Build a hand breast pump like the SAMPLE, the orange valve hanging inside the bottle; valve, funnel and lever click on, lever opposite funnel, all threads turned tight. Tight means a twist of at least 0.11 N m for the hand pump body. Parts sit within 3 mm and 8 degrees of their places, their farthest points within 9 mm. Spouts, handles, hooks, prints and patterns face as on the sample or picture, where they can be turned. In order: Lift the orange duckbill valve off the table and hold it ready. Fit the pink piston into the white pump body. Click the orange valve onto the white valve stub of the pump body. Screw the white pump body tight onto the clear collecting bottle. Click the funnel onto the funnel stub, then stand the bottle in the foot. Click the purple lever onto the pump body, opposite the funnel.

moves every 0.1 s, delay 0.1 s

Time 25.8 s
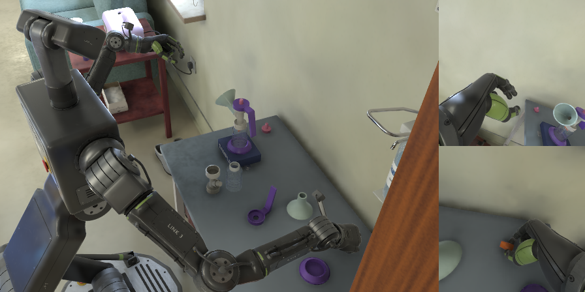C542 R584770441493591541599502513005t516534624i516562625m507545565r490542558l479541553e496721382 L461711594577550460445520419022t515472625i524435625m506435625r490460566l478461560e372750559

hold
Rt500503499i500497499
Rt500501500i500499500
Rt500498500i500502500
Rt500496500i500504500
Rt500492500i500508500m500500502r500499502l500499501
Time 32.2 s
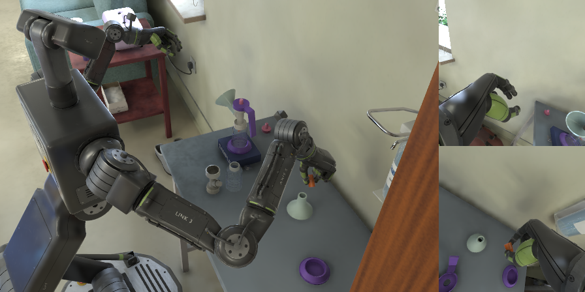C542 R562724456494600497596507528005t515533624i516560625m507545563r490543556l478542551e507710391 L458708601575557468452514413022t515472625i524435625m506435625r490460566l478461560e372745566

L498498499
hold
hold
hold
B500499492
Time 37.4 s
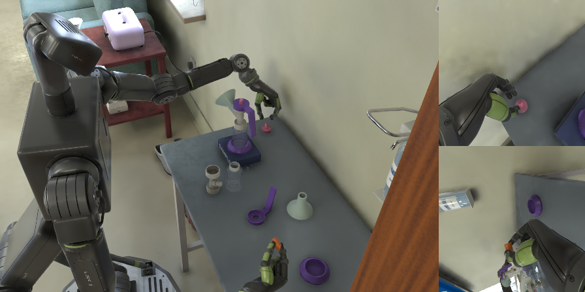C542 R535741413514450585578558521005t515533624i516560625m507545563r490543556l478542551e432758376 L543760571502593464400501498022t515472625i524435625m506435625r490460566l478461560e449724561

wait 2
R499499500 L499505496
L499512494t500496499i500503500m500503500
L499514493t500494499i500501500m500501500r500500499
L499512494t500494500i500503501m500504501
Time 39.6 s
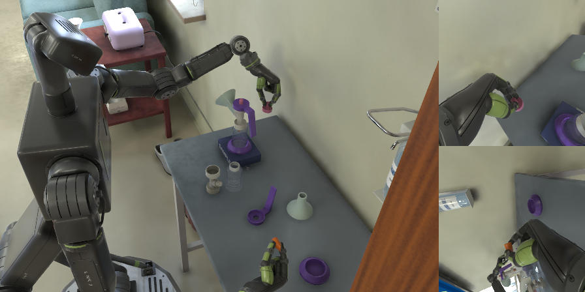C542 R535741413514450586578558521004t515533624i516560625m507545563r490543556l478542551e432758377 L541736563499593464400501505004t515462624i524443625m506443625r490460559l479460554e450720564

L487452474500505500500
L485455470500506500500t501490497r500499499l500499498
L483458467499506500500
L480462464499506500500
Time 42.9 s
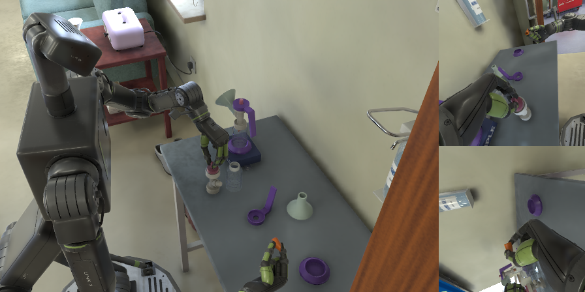C542 R535741413514450585578558521004t515533624i516560625m507545563r490543556l478542551e432758377 L494745495495597474413509549004t515462624i524443625m506443625r490458556l478458551e427741562

L499507500
L499507501
L499507501
L499507501
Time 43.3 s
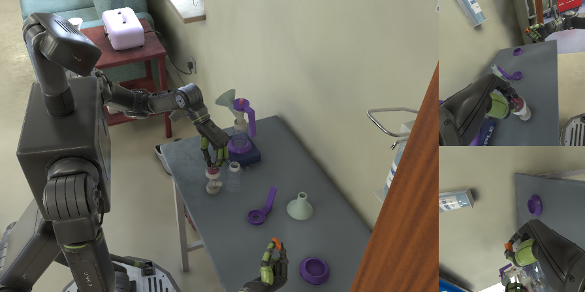C542 R535741413514450585578558521004t515533624i516560625m507545563r490543556l478542551e432758377 L494747495495597474414509549004t515462624i524443625m505444625r490457556l478458551e426742562

L499507500
L499507500
L499499500500500500500
hold
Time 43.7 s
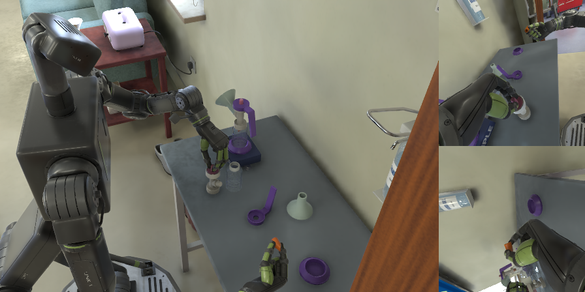C542 R535741413514450585578558521004t515533624i516560625m507545563r490543556l478542551e432758377 L494749495496597474414509549003t515462623i524443625m505444624r490457556l478458551e425742562

hold
hold
hold
hold
L499499501500500501500t499491497m500505498
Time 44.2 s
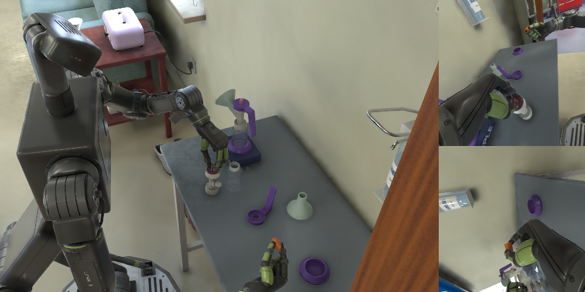C542 R535741413514450585578558521004t515533624i516560625m507545563r490543556l478542551e432758377 L494748495496597474414509549003t515462623i524443625m505444624r490457556l478458551e425742562

Lt500496499i500502499m500502499
L499498501t500501500i500499500m500499500
Lt500503500i500497500m500497500
L500498501t500505500i500496500m500496500
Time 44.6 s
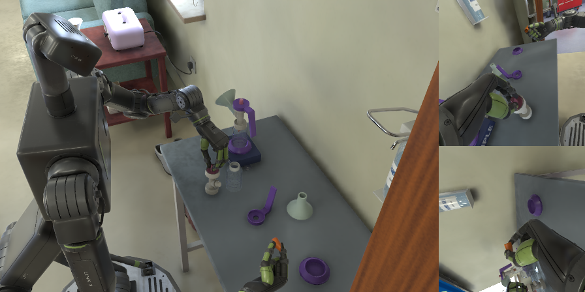C542 R535741413514450585578558521004t515533624i516560625m507545563r490543556l478542551e432758377 L494748495495596474413508549005t515463624i524442625m505444625r490457556l478458551e425742562

L499498500501500499500t500514500i500486500m500486500r500501502l500501501
L499500499504500499500t500524501i500476500m500475501r500501504l501502505
L498503497507499499500m501479501r500503505l500501504
L498503496510499498500r500501506l500501503
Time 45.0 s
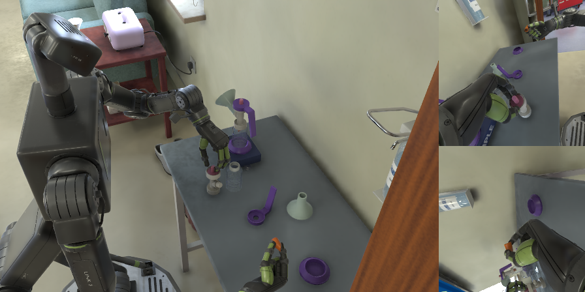C542 R535741413514450586578558521004t515533624i516560625m507545563r490543556l478542551e432758377 L494748495495597477413508550033t515477624i524428626m505429625r490458558l478460552e426742562

L498503496512499497500i500497500l500500502
L498503497513498497500t501502500r500499503
L498504497512498498500t501497500i500505500m500504500r500500503l501501504
L498506498508499499500t501488499i500504500m500504499r500501502l501501503
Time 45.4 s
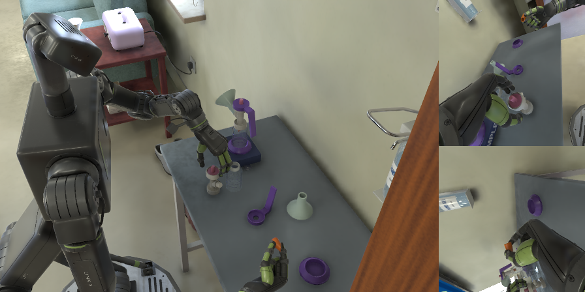C542 R535741413514450585578558521004t515533624i516560625m507545563r490543556l478542551e432758377 L494750494498600491413503549057t514489624i524417625m506417625r490459564l478460556e431741559

L499508499t500495500i500504500m500504500
L499506501t500496500i500505500m500505500
L499502501t500497500i500505500
L499500501t500497500i500505500m500505500
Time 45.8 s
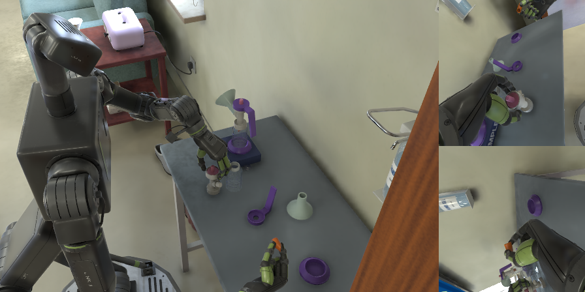C542 R535741413514450585578558521004t515533624i516560625m507545563r490543556l478542551e432758377 L494753494500600501412499547045t515482624i524422625m506422625r490460566l479461559e432742558

Lt500501500i500505500m500505500
Lt500496499i499503499m500502499
Lt501483497i499507499m500506498r500499498l500499498
Lt502471493i499511498m500510497r500500497l501500497
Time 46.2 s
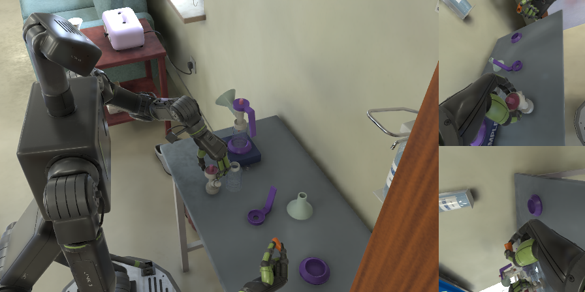C542 R535741413514450585578558521004t515533624i516560625m507545563r490543556l478542551e432758377 L494753494500600501412499547041t515483624i524426625m506427625r490460566l479461559e432742558

Lt503470491i499514497m500512496r500500497l501499497
Lt503470491i498516496m500515495r500500497l501499498
Li498517496r500500497l501500498
L499499501r500500497l500500498
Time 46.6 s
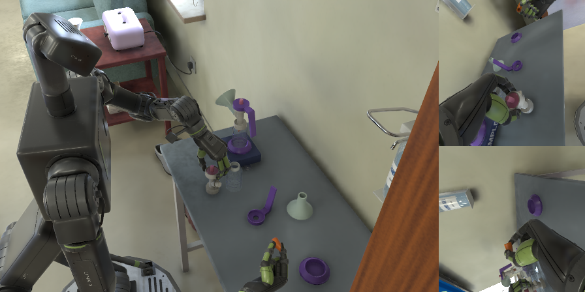C542 R535741413514450585578558521004t515533624i516560625m507545563r490543556l478542551e432758377 L494753494500600501412499547037t515478624i524426625m506426625r490460562l479460556e432742558

Lr500500497l500500498
hold
Lr500499497l500499498
R500496500 L499494500
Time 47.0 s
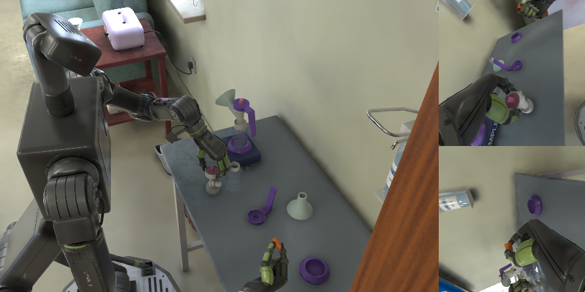C542 R535741413514450585578558521004t515533624i516560625m507545563r490543556l478542551e432758377 L494753494500600501412499547037t515479624i525426625m506426625r490460559l479460553e432742558

R502491499500500501500 L499485500
R501488499499501503500 L499480498496498501500
R498489500498502505500 L498480494489494503500r500499499l500499499
R493494506498503506500 L497484487482490505500
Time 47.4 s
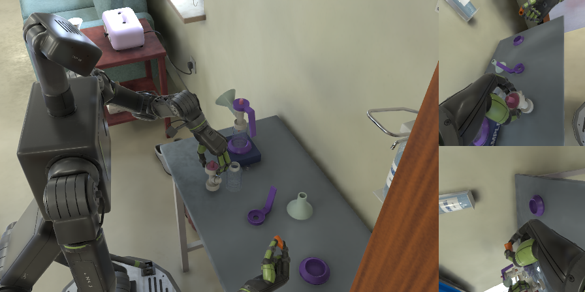C542 R536738412517451586577561520004t515533624i516560625m507545563r490543556l478542551e433757375 L494748493498600496411500545037t515479624i525426625m506426625r490459557l479459552e434741558

R488500515499502506500 L497489480479488506500
R487504521500502504500 L498493474478488507500r499499499
R489506522500501503500 L499495469477487507500
R492505518 L502497468477487507500
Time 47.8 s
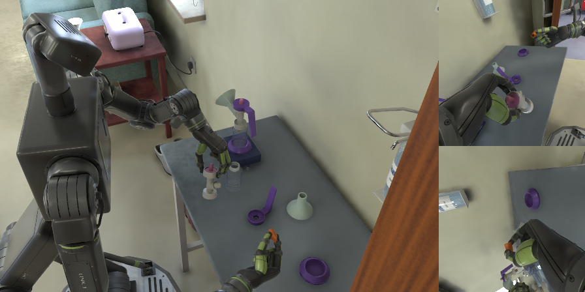C542 R532738418523454586573567517004t515533624i516560625m507545563r490543556l478542551e427758374 L493744484493595469405504531037t515479624i525426625m506426625r490458556l478458551e432746552

R496502512499500501500 L505498467477487507500
R498501506 L508500469477487507500
R498500502 L511501473477487506500
L515502477477486506500e483514473
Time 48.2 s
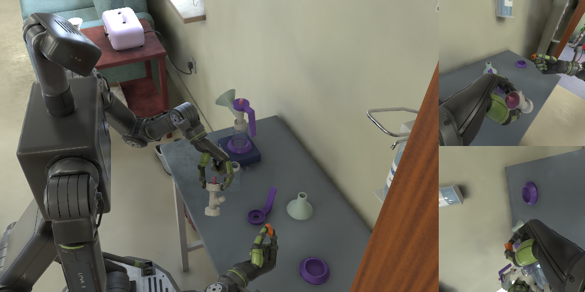C542 R531740423524455586571568516004t515533624i516560625m507545563r490543556l478542551e425758375 L495743469493577437401500511037t515479624i525426625m506426625r490458556l478458551e427755539

L518503481477486507500e488509485
L521504487477487507500e492504495
L524505492477487507500e494502499
L525505496477487507500e493503495
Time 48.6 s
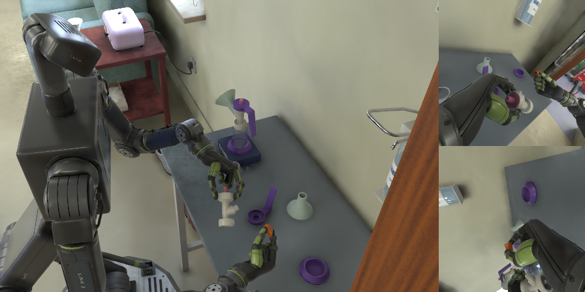C542 R530740423524455586571568516004t515533624i516560625m507545563r490543556l478542551e425759375 L504743460502551414401490492037t515479624i525426625m506426625r490458556l478458551e422759532

L525505500477487507500e493504493
L524504502477486506500e495503495
L521504504477486506500e495502497
L516503503479487506500e495502495
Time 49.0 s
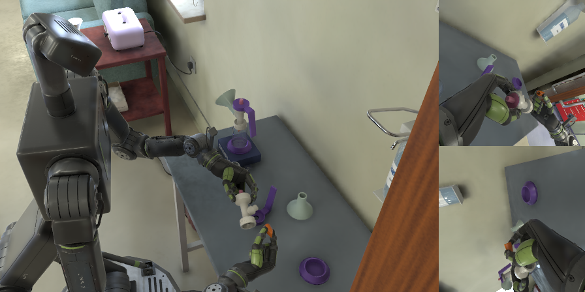C542 R530740423524455586571568516004t515533624i516560625m507545563r490543556l478542551e425759375 L517745458519515403406473478037t515479624i525426625m506426625r490458556l478458551e420760530

L511502501481489506500e494503493
L506501500486492504500e495503493
L502500500
hold
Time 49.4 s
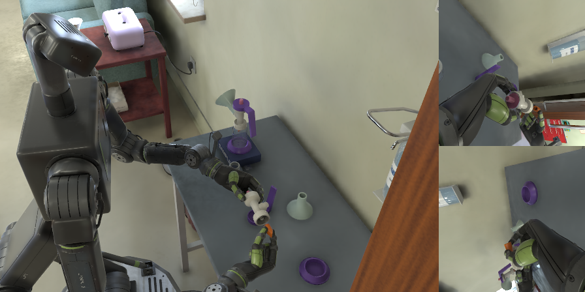C542 R530740423524455586571568516004t515533624i516560625m507545563r490543556l478542551e425759375 L522745459532494405412461473037t515479624i525426625m506426625r490458556l478458551e418761528

L499499501500500500500
hold
Lt504470491m499515496
R499499502
R499502506501501500500
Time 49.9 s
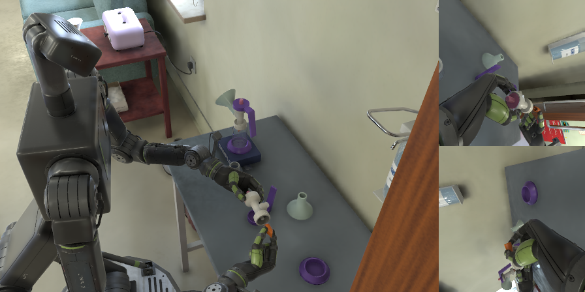C542 R530740423524455586571568516004t515533624i516560625m507545563r490543556l478542551e425759375 L522745459532493406412461473037t516479624i525426625m506427625r490458556l478458551e418761527

R498506511
R497509515502500501500
R497508516502500501500
R497506513
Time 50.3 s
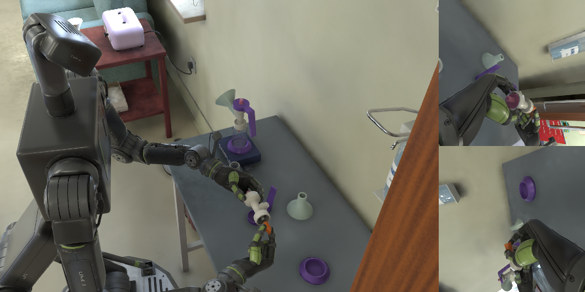C542 R530743428525453585571569517004t515533624i516560625m507545563r490543556l478542551e424760378 L522745459532493406412461473037t517479624i525426625m505427625r490458556l478458551e418761527

R497504510
R497502508
R497500507
R497499506
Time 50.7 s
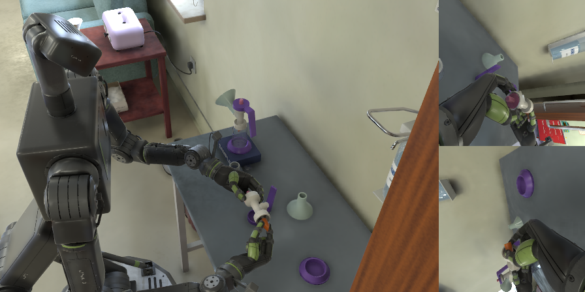C542 R529745432525453585571569517004t515533624i516560625m507545563r490543556l478542551e423761381 L522745459532493406412461473037t517479624i525426625m505427625r490458556l478458551e418761527

R497498506
R498498507501500500500
R498499507
Lt501470491m501514496
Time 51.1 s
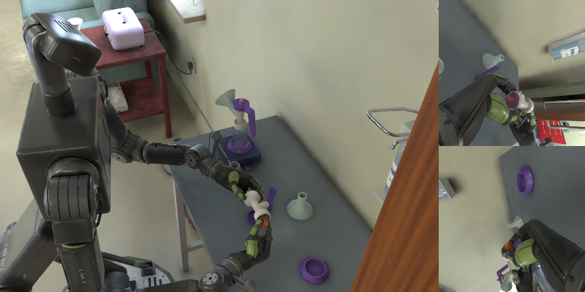C542 R529745434526452584571568517004t516533624i516560625m507545563r490543556l478542551e422761382 L522745459532493406412461473037t517479624i525426625m505427625r490458556l478458551e418761528

hold
R498499503
hold
hold
